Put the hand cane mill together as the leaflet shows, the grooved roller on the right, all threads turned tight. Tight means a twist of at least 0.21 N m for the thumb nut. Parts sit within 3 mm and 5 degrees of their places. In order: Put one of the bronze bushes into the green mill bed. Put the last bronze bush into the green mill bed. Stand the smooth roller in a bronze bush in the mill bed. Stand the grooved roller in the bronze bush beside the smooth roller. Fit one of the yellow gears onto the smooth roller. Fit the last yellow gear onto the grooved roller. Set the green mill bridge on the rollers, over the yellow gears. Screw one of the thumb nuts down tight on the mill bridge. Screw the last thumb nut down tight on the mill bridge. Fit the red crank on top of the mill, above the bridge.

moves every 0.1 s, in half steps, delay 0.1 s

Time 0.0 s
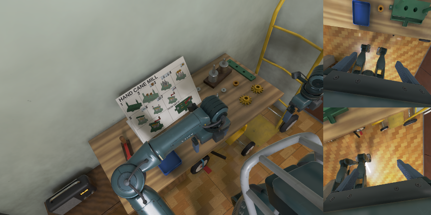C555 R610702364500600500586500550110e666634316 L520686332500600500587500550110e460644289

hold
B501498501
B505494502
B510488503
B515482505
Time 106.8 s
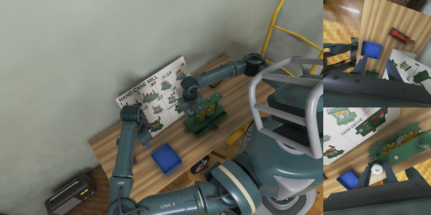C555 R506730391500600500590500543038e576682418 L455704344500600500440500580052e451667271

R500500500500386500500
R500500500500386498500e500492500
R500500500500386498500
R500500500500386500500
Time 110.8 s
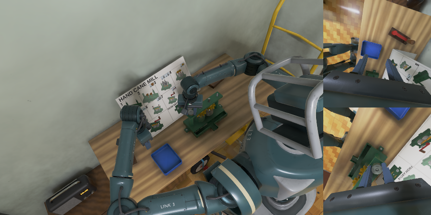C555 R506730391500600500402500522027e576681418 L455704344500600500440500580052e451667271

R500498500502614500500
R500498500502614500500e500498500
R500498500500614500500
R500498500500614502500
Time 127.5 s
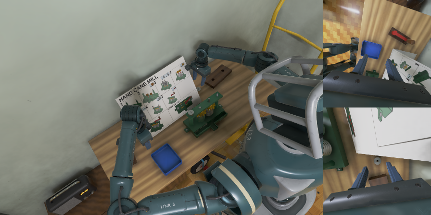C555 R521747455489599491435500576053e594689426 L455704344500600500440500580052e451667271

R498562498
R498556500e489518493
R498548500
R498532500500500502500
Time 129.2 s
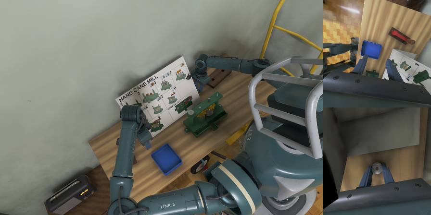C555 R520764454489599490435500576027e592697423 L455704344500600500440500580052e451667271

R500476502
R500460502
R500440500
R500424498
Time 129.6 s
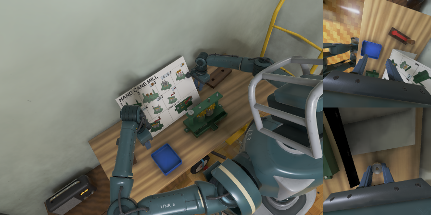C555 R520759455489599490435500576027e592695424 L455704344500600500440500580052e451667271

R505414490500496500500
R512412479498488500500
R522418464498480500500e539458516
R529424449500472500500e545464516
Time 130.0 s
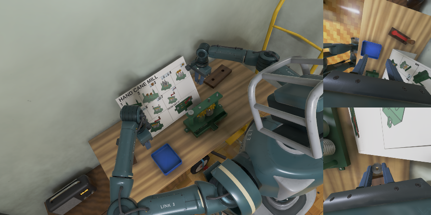C555 R522742452489599490432500574027e597688427 L455704344500600500440500580052e451667271

R536434435500466500500e547474515
R539442427498462500500
R544456422498458498500
R544468416498454498500
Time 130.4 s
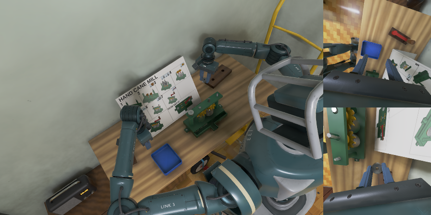C555 R529727440491599488417499556027e607682430 L455704344500600500440500580052e451667271

R544484418498456500500
R542494424498460500500
R534500439498468500500e526502501
R522502458498476500500e514496501
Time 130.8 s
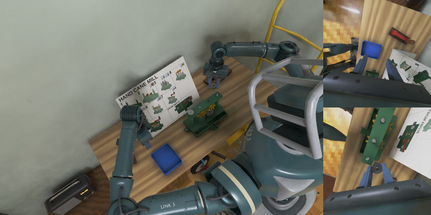C555 R538723425495599486405499531027e615681431 L455704344500600500440500580052e451667271

R512502477498486500500 Le500502500
hold
R500496498
hold
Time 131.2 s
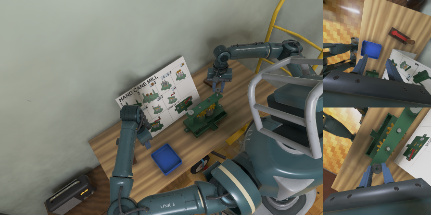C555 R542722417497599485401500516027e618680431 L455704344500600500440500580052e451667271

hold
hold
R500502500
R500506500
R498512498
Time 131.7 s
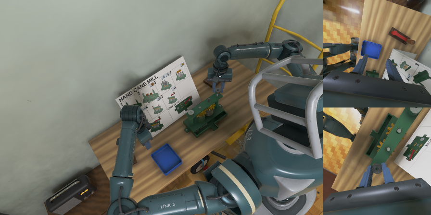C555 R542723417497599485401500516027e618680431 L455704344500600500440500580052e451667271

R498516498
R500520498
R500520500
R500518500
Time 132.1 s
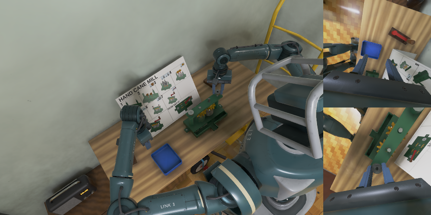C555 R542726417498599485401500516027e618682431 L455704344500600500440500580052e451667271

R500512500
R500506500
hold
hold
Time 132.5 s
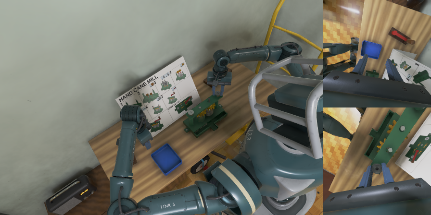C555 R542729417498599485401500516027e618683431 L455704344500600500440500580052e451667271

R500504500500500500513
hold
hold
hold
R500500500506500499500
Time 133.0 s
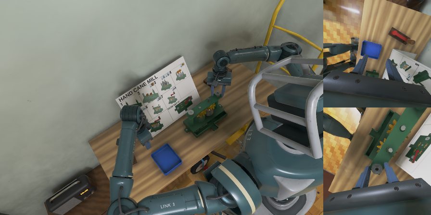C555 R542729417498599485401500516040e618683431 L455704344500600500440500580052e451667271

R500500502512500497500
R498502502518500498500
R500504500520500498500
R500502500516500498500
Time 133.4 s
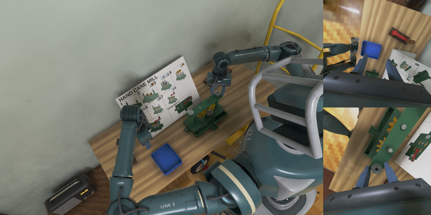C555 R542729417499600493401500516040e617682431 L455704344500600500440500580052e451667271

hold
hold
hold
R500500500500500500497
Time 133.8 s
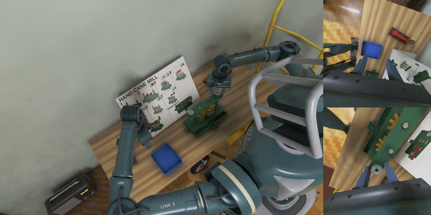C555 R542730417500600500401500516040e616681431 L455704344500600500440500580052e451667271

R500500500500500500497
R500500500500480500500
R500500500500442500500
R500500500500414500500
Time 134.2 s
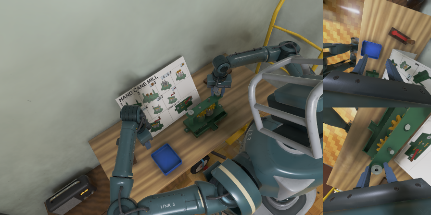C555 R542730417500600500400500505037e616681431 L455704344500600500440500580052e451667271

R500500500500404500500
R500500500500404500500
R500500500500404500500
R500500500500404500500
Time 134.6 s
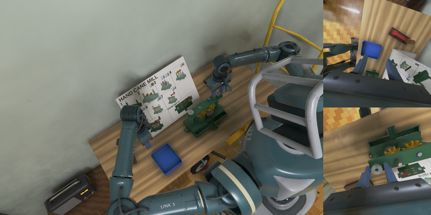C555 R542730417500600500420500440037e616682431 L455704344500600500440500580052e451667271

R500500500500404500500
R500500500500404500500e498496500
R500500500500404500500
R500500500500424500500
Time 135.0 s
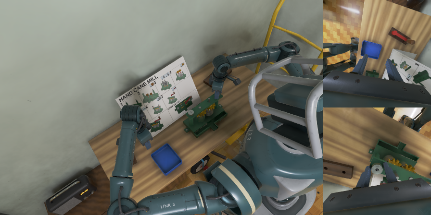C555 R542730417500600500477500403037e616682431 L455704344500600500440500580052e451667271

R500500500500462500500
R500500500
hold
hold
R500500500500500500463
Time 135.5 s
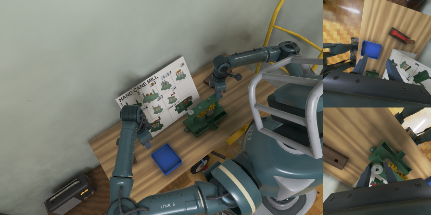C555 R542730417500600500503500400037e616682431 L455704344500600500440500580052e451667271

hold
hold
hold
R500500500500524500500
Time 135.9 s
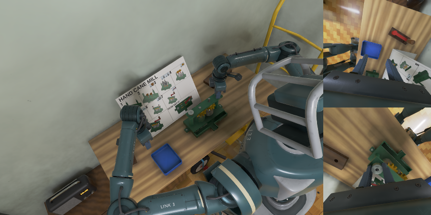C555 R542730417500600500503500400028e616682431 L455704344500600500440500580052e451667271

R500498500500570500500e498496500
R502498500500602500500
R500498500500612500500
R500498500500612500500e498500500
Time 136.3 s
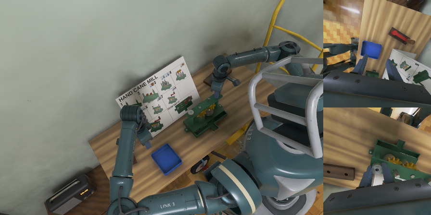C555 R542730417500600500452500412027e616682431 L455704344500600500440500580052e451667271

R500498498500614500500
R500498498500614500500
R500498498500614500500e498500500
R500498498500614500500
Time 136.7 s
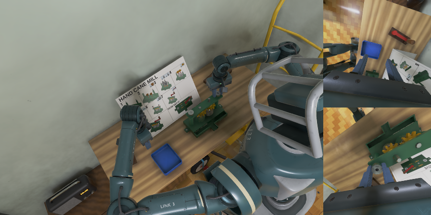C555 R542730417500600500403500476027e616682431 L455704344500600500440500580052e451667271

R500498498500614500500
R500498498500614500500e498500500
R500498498500614500500
R498498498500614500500
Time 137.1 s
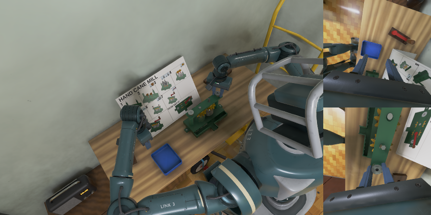C555 R542730417500600500417500556027e616683431 L455704344500600500440500580052e451667271

R498498498500614500500e496500500
R498498500500614500500
R498498500500614500500
R498498500500614500500e498500500
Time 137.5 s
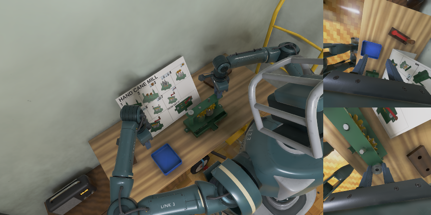C555 R542730417500600500486500599027e616683431 L455704344500600500440500580052e451667271

R498498500500614500500
R498498500502614500500
R498498500502614500500e496500500
R498498500500614500500
